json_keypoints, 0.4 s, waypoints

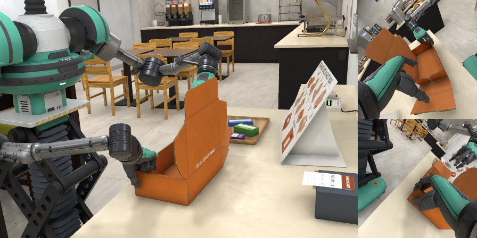R 413 -124 43, -6 19 -98, -23 95 20, 10, tips 17 38 123, 26 71 125, 9 54 126, -10 44 56, -22 41 51. L 475 154 160, 0 -12 -99, -15 98 -12, 96, tips 15 12 123, 23 -103 125, 6 -106 125, -10 -40 66, -21 -40 59. Base. Camera 943 -921 495, -43 86 -28, 90 43 -5
{"right": {"points": [420.1, -147.2, 160.7, 416.0, -138.7, 40.2, 409.1, -110.2, 46.1], "thumb": [16.7, 38.0, 122.6], "index": [25.6, 71.2, 124.8], "middle": [8.5, 54.4, 125.8], "ring": [-10.1, 43.8, 55.5], "little": [-22.2, 41.4, 50.5]}, "left": {"points": [474.5, 168.7, 279.0, 466.5, 211.2, 152.9, 483.5, 97.3, 166.8], "thumb": [15.2, 12.0, 123.1], "index": [23.2, -103.0, 125.2], "middle": [6.1, -106.1, 125.2], "ring": [-9.7, -40.0, 66.1], "little": [-21.3, -39.5, 59.1]}, "base": [0.0, 0.0, 0.000]}

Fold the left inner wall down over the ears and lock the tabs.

{"right": {"points": [421.0, -149.0, 148.6, 413.3, -136.7, 29.0, 408.9, -117.6, 33.0], "thumb": [18.0, 60.1, 113.4], "index": [22.6, 62.4, 122.4], "middle": [4.8, 38.8, 117.7], "ring": [-10.1, 42.9, 56.1], "little": [-21.6, 40.7, 51.3]}, "left": {"points": [477.7, 243.6, 256.2, 470.2, 280.9, 130.8, 485.7, 177.9, 143.1], "thumb": [15.4, 3.2, 123.9], "index": [24.2, -99.3, 125.1], "middle": [6.1, -96.9, 125.2], "ring": [-9.7, -40.0, 66.2], "little": [-21.0, -39.6, 58.7]}, "base": [0.0, 0.2, 0.001]}
